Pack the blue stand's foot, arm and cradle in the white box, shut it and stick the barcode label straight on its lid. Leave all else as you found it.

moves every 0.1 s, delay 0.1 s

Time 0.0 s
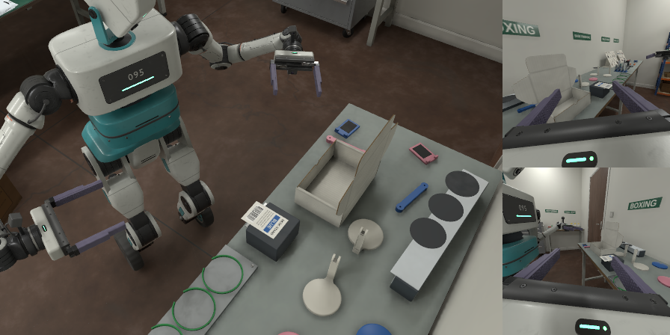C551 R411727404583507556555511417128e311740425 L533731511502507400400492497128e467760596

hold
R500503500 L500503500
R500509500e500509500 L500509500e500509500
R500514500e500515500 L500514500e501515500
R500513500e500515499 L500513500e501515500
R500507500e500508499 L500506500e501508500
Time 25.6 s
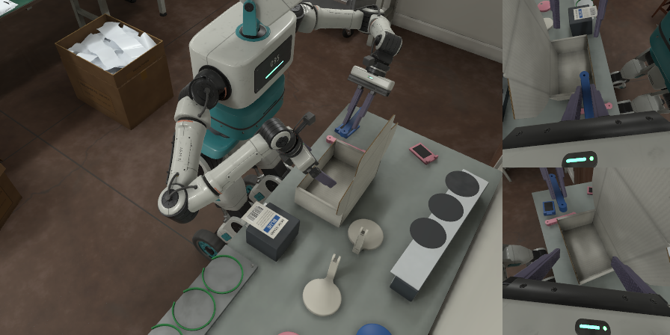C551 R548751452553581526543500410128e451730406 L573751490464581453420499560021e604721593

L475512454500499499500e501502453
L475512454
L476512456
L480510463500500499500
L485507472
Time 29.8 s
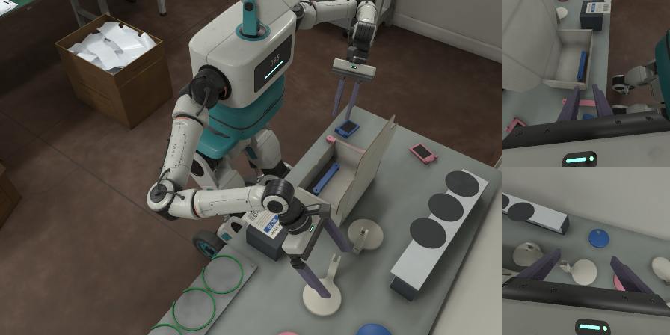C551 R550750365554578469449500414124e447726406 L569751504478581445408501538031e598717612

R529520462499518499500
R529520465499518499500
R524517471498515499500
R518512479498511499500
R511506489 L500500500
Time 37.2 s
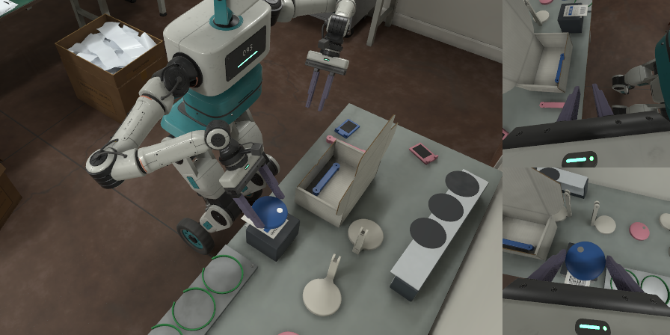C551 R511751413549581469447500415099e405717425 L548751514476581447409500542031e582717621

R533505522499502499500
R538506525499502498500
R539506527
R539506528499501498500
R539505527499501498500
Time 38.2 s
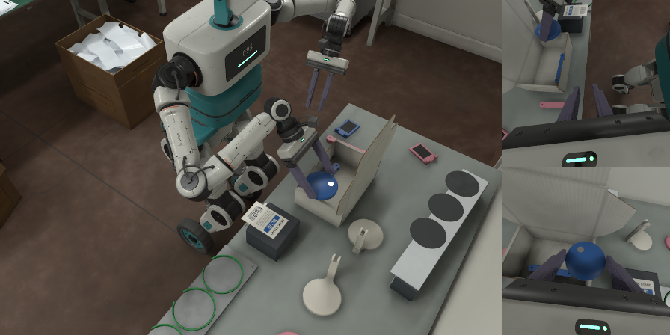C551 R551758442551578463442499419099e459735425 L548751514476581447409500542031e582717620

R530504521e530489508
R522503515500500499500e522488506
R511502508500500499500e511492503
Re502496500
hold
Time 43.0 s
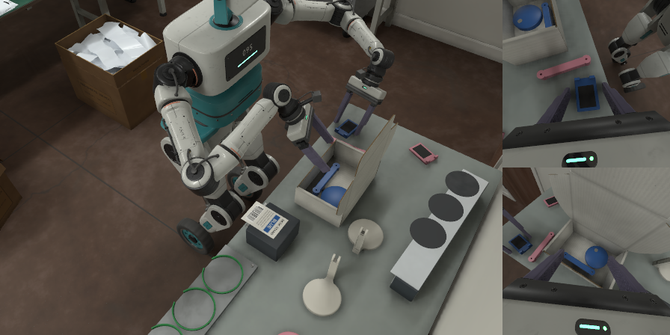C551 R555751463560579487479500402108e464725424 L582785524463586463429499570079e580727619

L500500500
L500500500500500499460
L500500500500500500460
L500500500500500500460
hold
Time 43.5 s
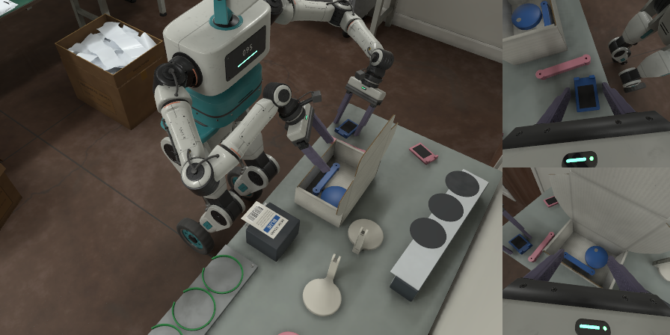C551 R555751463560579487479500402108e464725424 L582786525464586463428500570079e580728619

L500500500500500500460
L500500500500500500460
L500500500500500500490
L500500500500500500490
L500500500500500500490
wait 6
R487503493500496500500 L500485500
R473506484500492501500 L499470499500498500500e503487502
R462503477500490501500e440494487 L497467497500492500500
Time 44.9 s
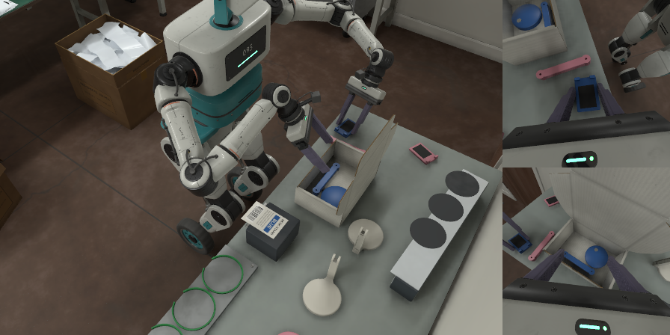C551 R553751462560579488482500402108e460725422 L582784524464586463428500570055e580727620

R459499475501489501500e433488491 L496472495500486500500
R457497475501490502500 L496479495500483500500
R458497475500491502500 L496485495500483501500
R465498479500493501500 L496488494499483501500
R474499483500495501500 L496488493499482500500
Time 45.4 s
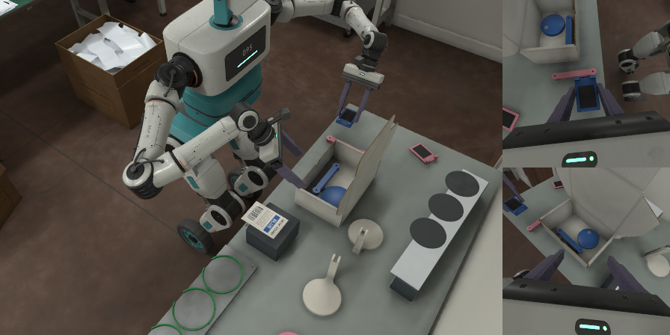C551 R531751448560580500501500400108e425720419 L580770522474586456413500550055e579721624

R486500491 L497488492500482500500
L499488491500482500500
L501488488500483501500
L502487485500483501500
R500500499 L504486480500482500500
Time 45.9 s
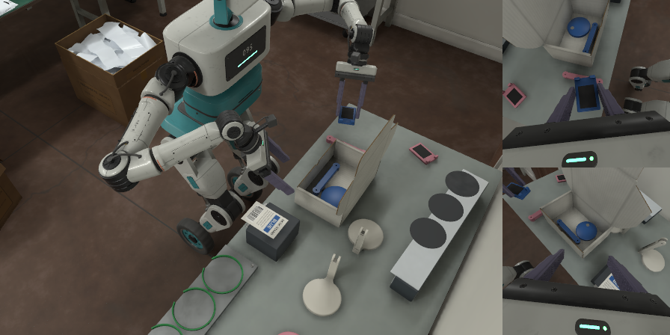C551 R524751444559581503505500400108e414716421 L579763517490586449402500518055e579719625

L506486476500482500500
L509485471500482500500
L512484467500482500500
L510486465500482500500
L507490466500482499500
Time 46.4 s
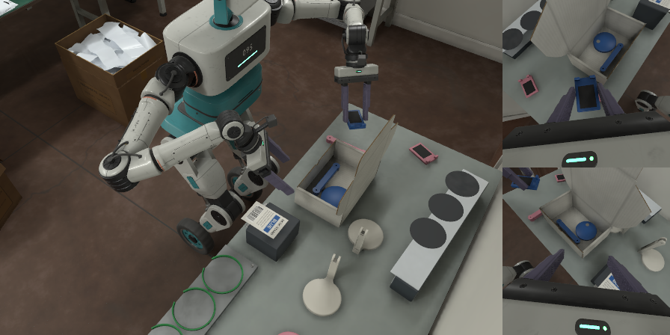C551 R524751444559581503505500400108e415716421 L583755503508586449401500484055e585718609

L503495468500482499500
L500498470499482500500
L497502471499482500500
L494505472500483500500
L491508472500483500500e494496458
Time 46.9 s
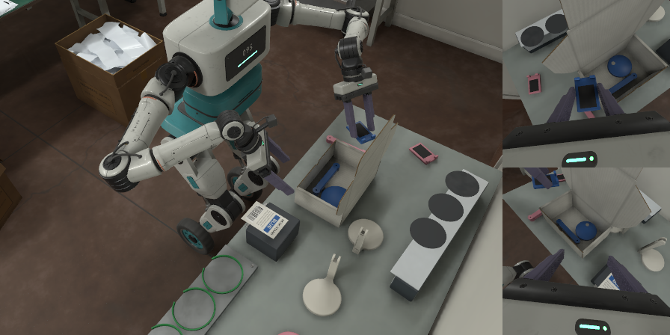C551 R524751444559581503505500400108e415716421 L585753485525586455412500452055e587717585

L489511473500482500500e491497458
L488512474499482499500e487502457
L487511475499483499500
L489510480500486500500
L492507485500490500500
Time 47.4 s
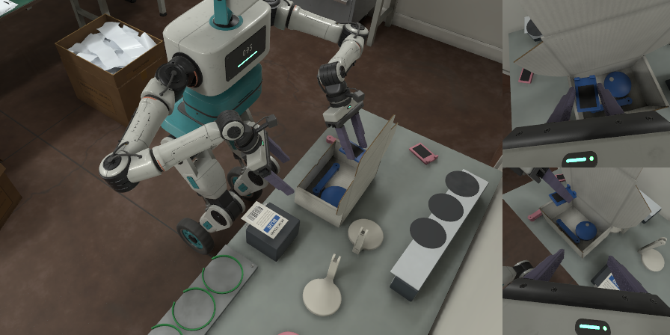C551 R524751444559581503505500400108e415716421 L579758470539586466433500425055e582717561

L496504492499495500500
hold
hold
hold
L502513500
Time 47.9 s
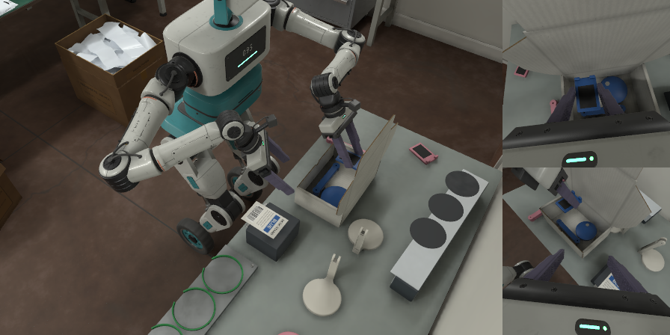C551 R524751444559581503505500400108e415716421 L577760466542585469441500419055e578718554

L504526499501500500500
L505535499
L505537498
L505533499
L503525499
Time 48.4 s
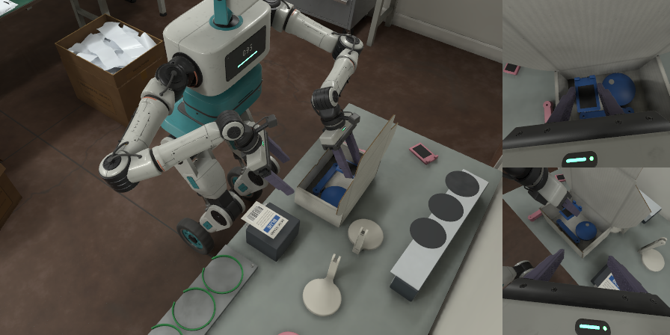C551 R524751444559581503505500400108e415716421 L579774466542586470441501419055e578724556

L502521499
L502518499500500500510
L501510500
L500503500
hold
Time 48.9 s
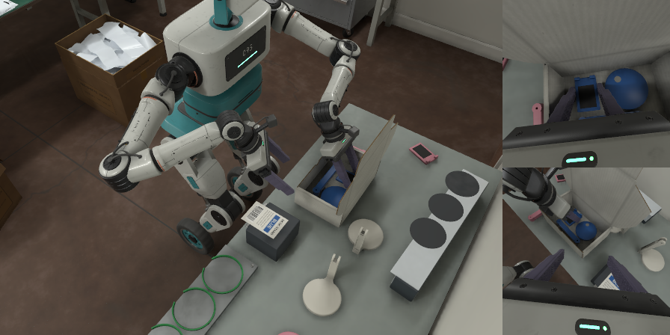C551 R524751444559581503505500400108e415716421 L580785465542586470441500419055e577729557

hold
hold
hold
hold
R503499490498495503490 L499482500
R506499481497490506476 L497464501
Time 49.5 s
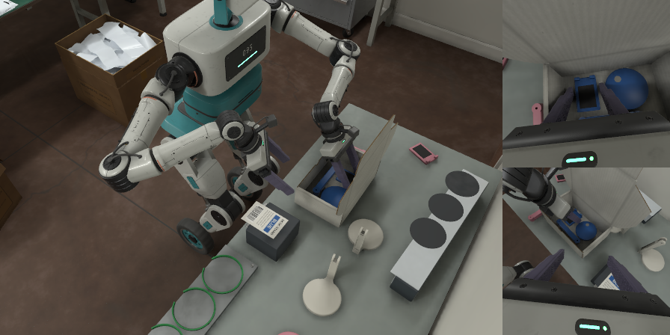C551 R524751443558581503506499400108e415716421 L580785466542586470441501419065e577729557

R508498475496487508500 L495453502
R509498472495485510465 L495450503500501500500
R510497471494485510500 L499455506499506498500
R509497470494485510486 L505466511499511496496
R509497470494485510500 L511480515499515495500
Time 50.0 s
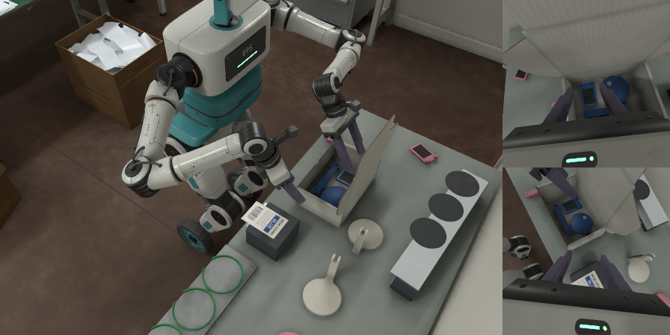C551 R529749428542590509533494406061e429718418 L579760468542584466436501423065e579719557

R510497470494485509486 L514490516499517495493
R512498471494485509500 L516496516498518495500
R513497473494485510500 L515498516498518494500
R518497477494485510500 L515498516498518494500
R522497480494485509500 L514498517499518495495
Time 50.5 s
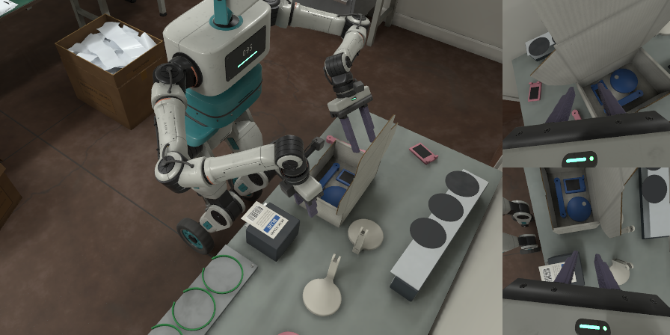C551 R535748413522597510560495420042e450713418 L586755476537579450415507448058e586717577

R526497484494485509500 L513499518500518495500
R529496488493486509497 L512500519500519495497
R526497491494488508500 L512501521500519496500
R519497493495491505497 L510501523501518496496
R510499495497495502500 L508502525502518496500
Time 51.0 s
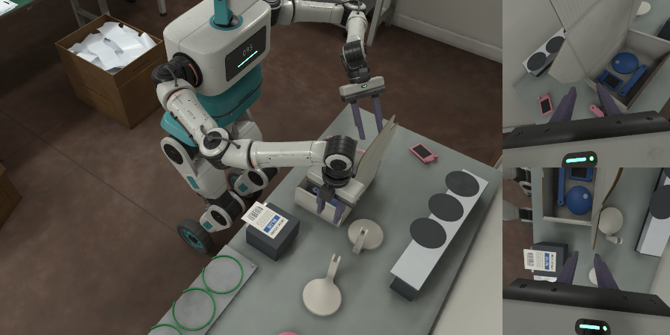C551 R549746407503600505579501439039e478702428 L593755487524576439403515481046e587717599

L506504525503519497496
L507504524504519497500
R501500499 L508503521505519498500
L510500515506518499500
L513497507507518501500
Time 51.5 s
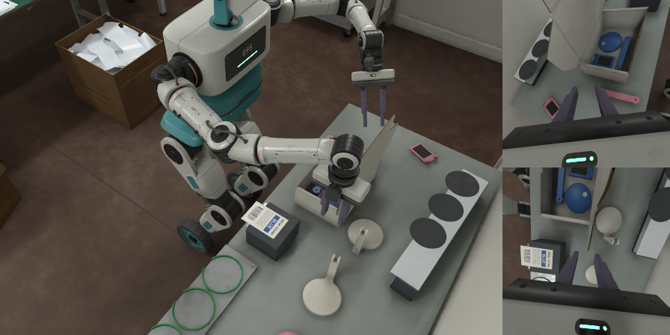C551 R550746406502600503581500441039e482700431 L597756500506579439403520517042e584715614

L515492496508518503500
L517488487508516504497
L518485481508515505497
L518484478508513505497
L517485479507511504500
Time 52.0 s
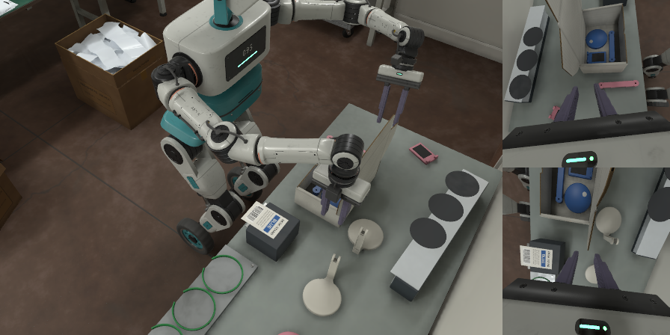C551 R551746406502600503581500441039e482700431 L606750495482586453413508548039e588712596

L515488483506510503500
L510492490504506502500
L505497496
hold
hold
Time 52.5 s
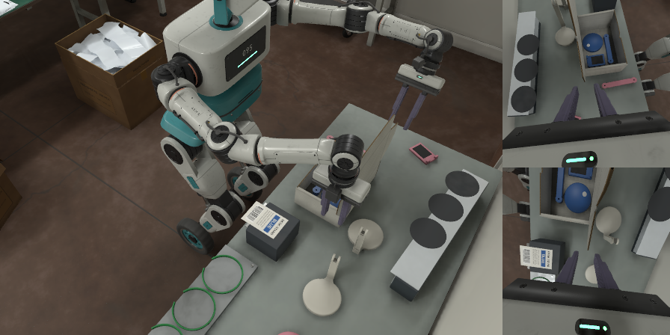C551 R551746405502600503581500441039e482700431 L611745489472588462419500559039e586704572

hold
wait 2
L501501500
hold
hold
R501500502500500500493 L499500498500500500493
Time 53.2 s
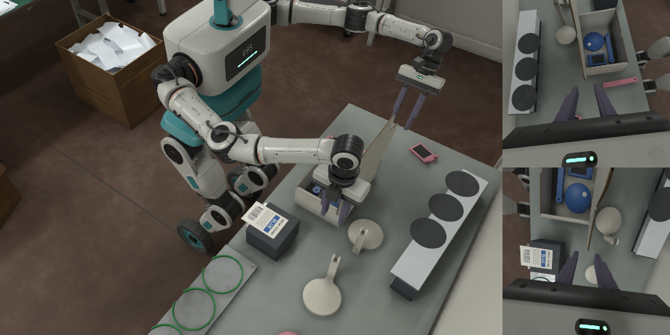C551 R551746406502600503581500441039e482700431 L612746489472588462419500559039e586704573

R506500509 L494500491
R511500516 L488500484
R513500518 L486500482
R511500516500500500493 L488499483
R507500509 L493499490
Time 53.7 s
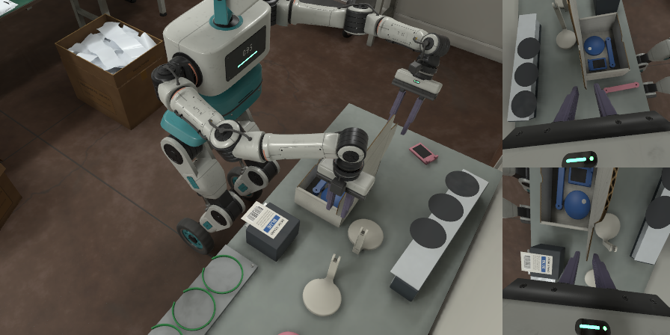C551 R554746411502600503581500441032e485700432 L607746483472588462419500559038e585704569

R502500503500500500495 L497500497500501500493
hold
R500500500500500500493 L500500500500500500493
hold
R500500500500500500495 L501500500500500500493
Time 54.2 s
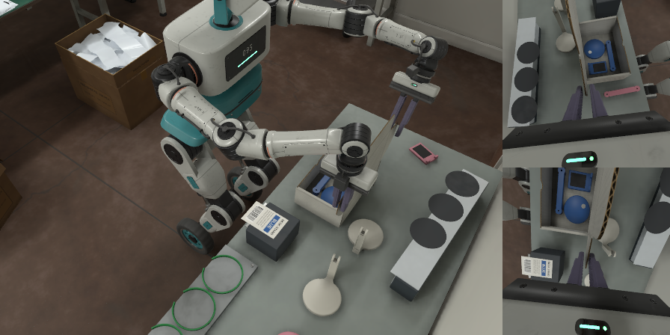C551 R556746414502600503581500441013e486700433 L605746480472588462419500559018e585704567

hold
R500500500500500500497 L500500500500500500496
hold
R500500500500501500500 L499500501500499500497
R498500501500505500500 L498500502500495500500
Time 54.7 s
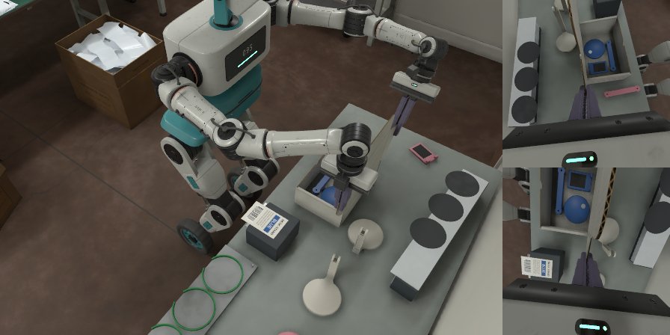C551 R556746414502600503581500441003e486700433 L606746480472588462419500559004e585704567

R497500502500509500500 L496500502500491500500
R495500504500513500504 L495500503500487501500
R494500506500517500500 L493500504500484501500
R494500507500519500500e491500493 L492500504500482500504
R495500507500519500500e491497494 L492500503500481501500e504498523
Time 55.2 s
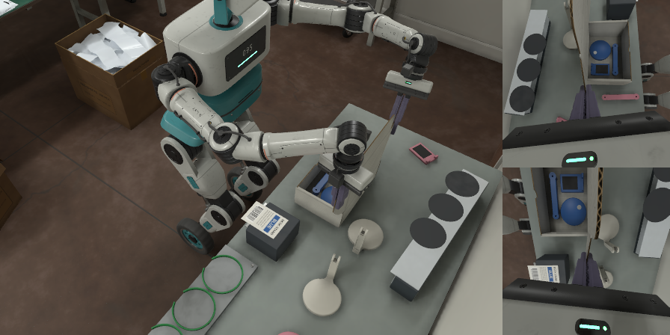C551 R554746415503600502568500426002e483702431 L603746482481588457409500542002e587706577

R496499507500518500500e491494495 L492500502500481501500
R496500507500518500500e493494495 L491500502500482501500
R496500508500519500500e495498496 L491500501500482501500
R497500508500519501500e495499498 L491500500500482501500
R498499508500519501500e497498499 L491500500500482501500
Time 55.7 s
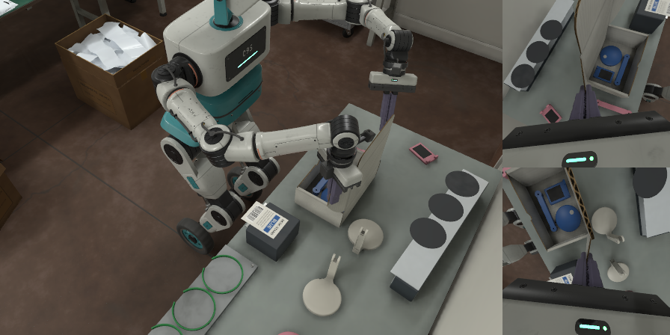C551 R552746419504600501538499407003e478700428 L599746483497588453400501508002e588705587

R498500509500519500500e497494498 L491500499500482501500
R498500509500519500500e495495498 L491500499500481501500
R499499509500518500500 L491500498500481501500
R500500508500518500500 L491500497501482501500
R501500508500519500500 L491500497501482501500
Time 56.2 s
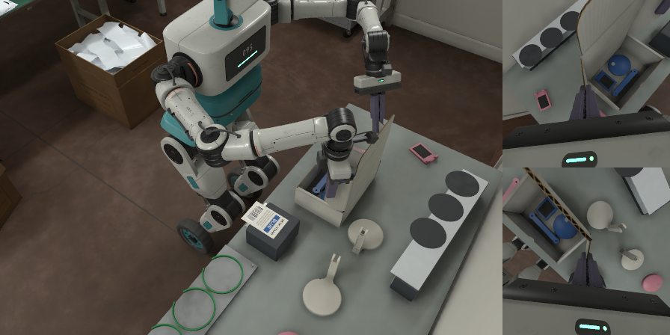C551 R551746424504600500503500400003e476699427 L594746483513588454404500472002e588702587

R502499509500519500500 L492500497500482501500
R502500509500518500500 L492500496500482501500
R502500509500518500500 L492500495500482500500
R503500508500518500500 L492500495500482500500
R503500508500518499500 L493500495499482500500
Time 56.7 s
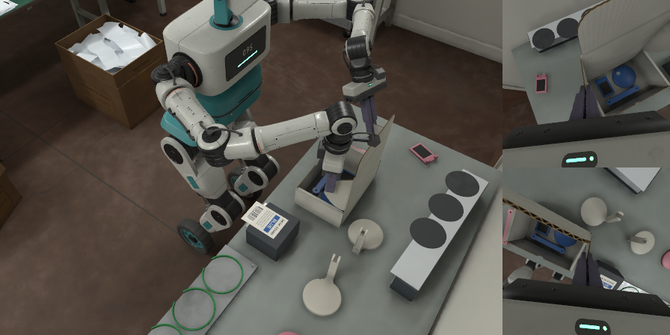C551 R551746429504600499468500405003e477699427 L590746481528588462419500441002e587698578

R503501509499518498500 L493501495499482499500
R501502510498517496500 L491502496497483497500
R499504510496515493500 L490504498494485494500
R496507509493511490500 L490507501492490491500
R493509508491506488500 L490509504490495489500
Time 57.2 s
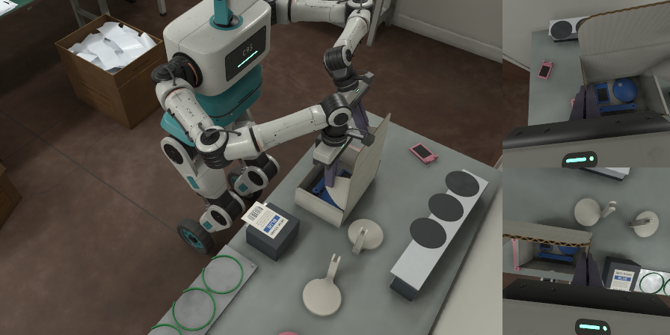C551 R552747434509599493440500420003e475700426 L585747479544584469443500418002e584697568

R491510507490502486500 L490511506490499487500
R490512506490501486500 L490513507490500486500
R491513506490500487500 L491514507490500486500
R492513506490500487500 L492514506490500487500
R494511505492500489500e485515497 L494512504491499489500e498507491
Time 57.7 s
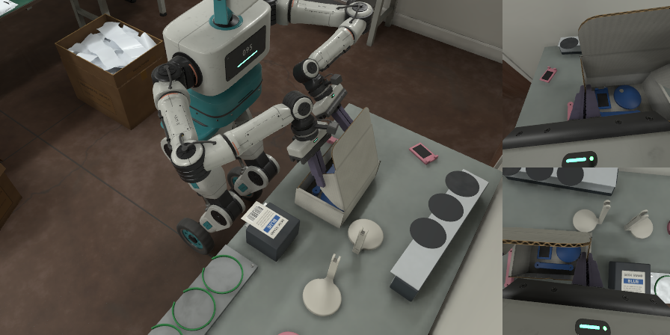C551 R548753437535590474436503423003e459706420 L580753481565562456446498416002e585702568

R496509504494500492500 L496510503494499492500e496497488
L498506501497500496500e498496494
R499501501499500500500
hold
hold
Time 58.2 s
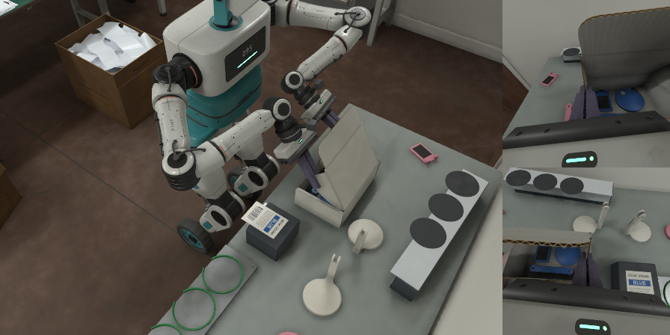C551 R546757439547581465436504423003e454711418 L578756483573548451446496416002e583703563

hold
hold
R501500500500500501522
hold
hold
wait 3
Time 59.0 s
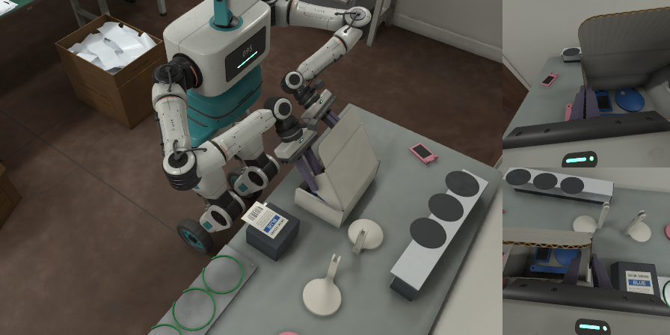C551 R546756439546582466436503423025e454711419 L578756483573548451446496416002e583703563

R495493503501500500500 L500501500
R488481508502500501500
R483473506501498502495
R482470500499493501500
R485473491498487500493
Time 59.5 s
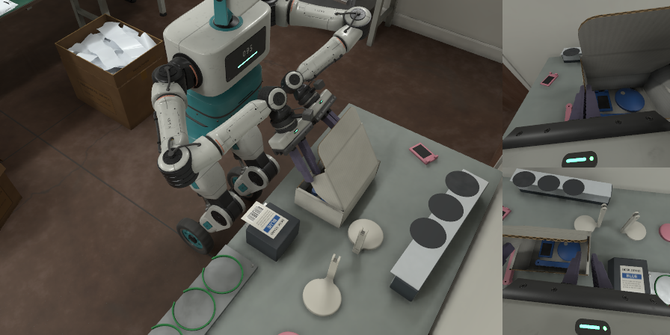C551 R541748441546583468438503421025e453708418 L578756483573548451446496416002e583703563

R490480485498484500500
R494485484498483500493
R497485485498482499500
R500483488499482499500e479495502
R503482491499482500500e487495501
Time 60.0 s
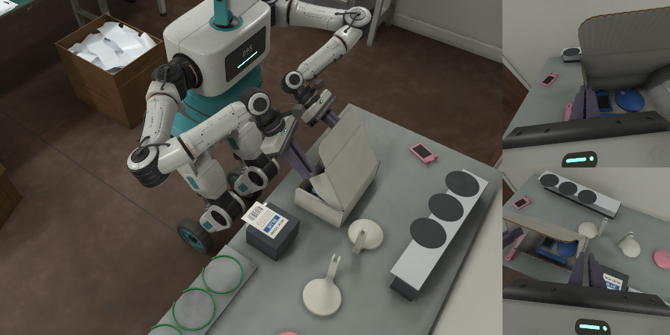C551 R536737434555581481466501406011e435705417 L578756483573548451446496416002e583703563

R505481493499482500496e495495501
R506481494500482501500
R507480495500483500497
R507481496499482500500
R509481499499482500500
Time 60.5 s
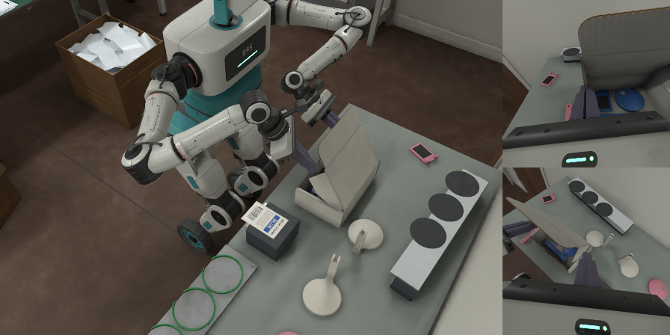C551 R539726430558582500499500400000e433703417 L578756483573548451446496416002e583703563

R513480505500482501500
R520485517500486501500
R526493531500493500500
R529499539
R529501541
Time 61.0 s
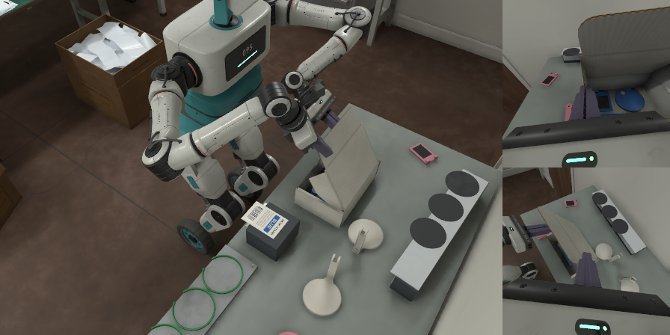C551 R549719440556582513523500403000e446700417 L578756483573548451446496416002e583703563

R524503537
R516505531
R508507526
R501509524e504500501
R495514520e497501499
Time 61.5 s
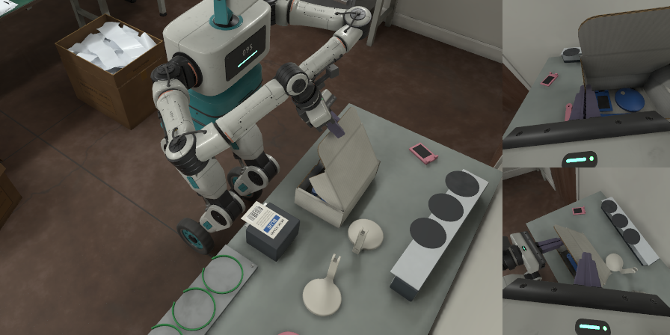C551 R559721458556582513522500403000e459698420 L578756483573548451446496416002e583703563

R490518515
R489523511
R492529507
R497531503
R501529499
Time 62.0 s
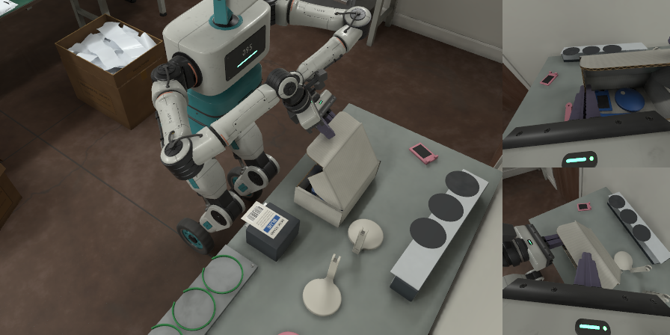C551 R554732465556582513522500403000e456701419 L578757483572548451446496416002e583703564

R502522497
R502513497
hold
hold
R500503499
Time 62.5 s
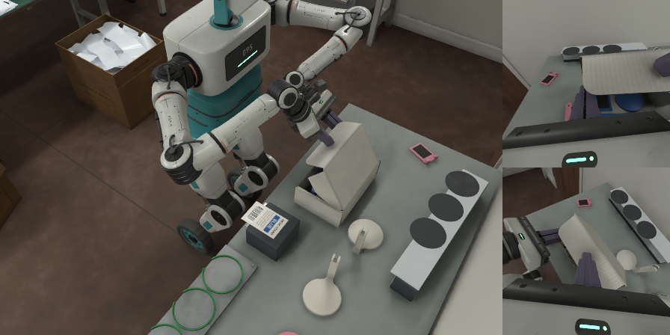C551 R555738464556582513523500403000e455705419 L578757483572548451446496416002e583703564

L500499500500500500522
hold
hold
hold
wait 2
L494497504e500493499
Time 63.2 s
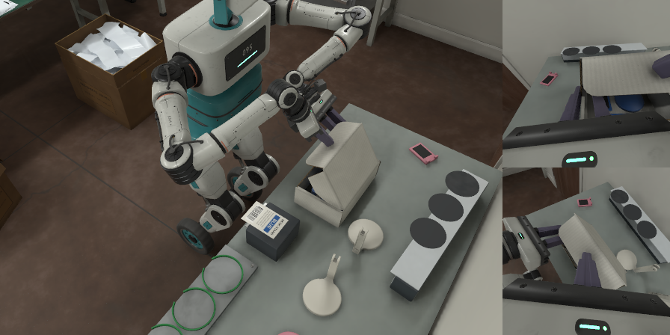C551 R555738465556582513523500403000e455705419 L578756483572548451446496416024e583703564

L482488512500501500500e497478495
L488484521504502502493e497461506
L510488527510500507500e503458530
L527493523512500511500e508472548
L532494508511503514500e508485551
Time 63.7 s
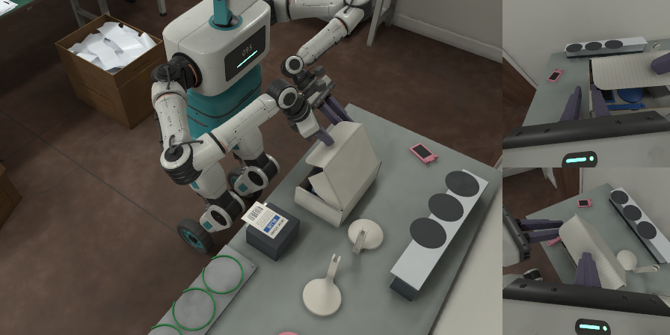C551 R555738465557581513523500403000e455705419 L577751492568557454444500417024e583689568

L531497495509505516500
L528498487505506517493
L525499483501505518500
L522501481499504518497
L519502479497504518500
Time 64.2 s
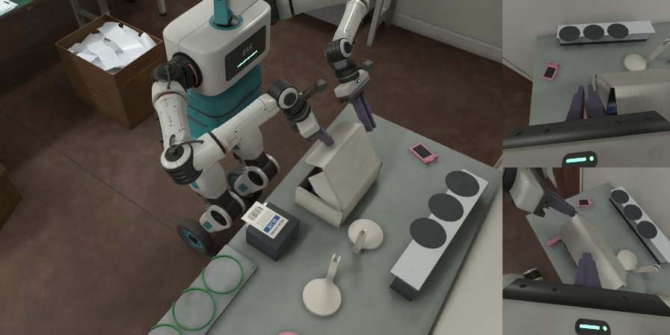C551 R555738465556582513523500403000e455705419 L593749488542580456439489422004e586687588

L518502478496504518497
L517502477496503517500
L516502476496503517500
L512504473497504518500
L507507468498504518500
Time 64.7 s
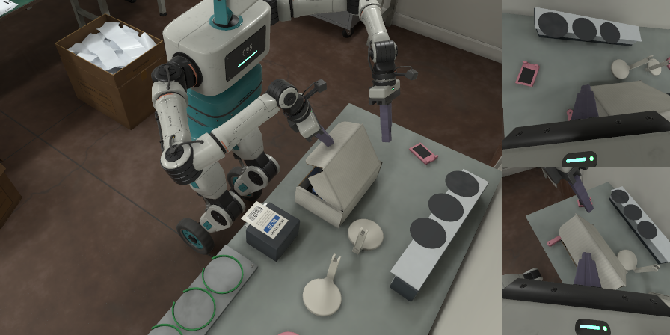C551 R555738465556582513523500403000e455705419 L602750475510586449442463427000e587694585

L496511463499504516500
L483515459501504512500
L475518458503504509500
L472520460503504507500
L476523468503503504500
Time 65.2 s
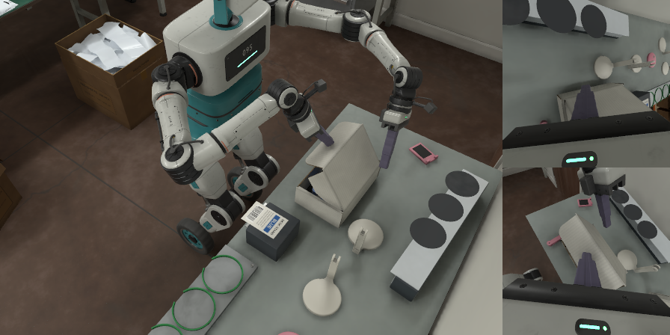C551 R555738465556582513523500403000e455705419 L595758454483586451447450431000e582703560

L483526477
L489527483500500500500
L492526487
L494520491
L498509496
